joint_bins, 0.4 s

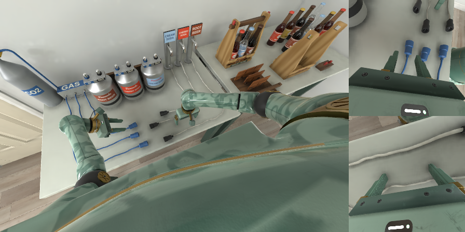R joints 34 37 -68 89 69 -85 75, 375 -217 12, 0 0 -100, 0 100 0, 110. L joints 24 -11 24 68 62 -116 114, 459 129 61, 5 -68 -73, -100 -8 0, 45. Torso joints 414. Base. Camera 101 -25 691, 42 -18 -89, -39 -92 0

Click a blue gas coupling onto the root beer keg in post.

128 128 128 128 128 128 128 255 125 131 114 102 117 170 106 104 128 128 128 128
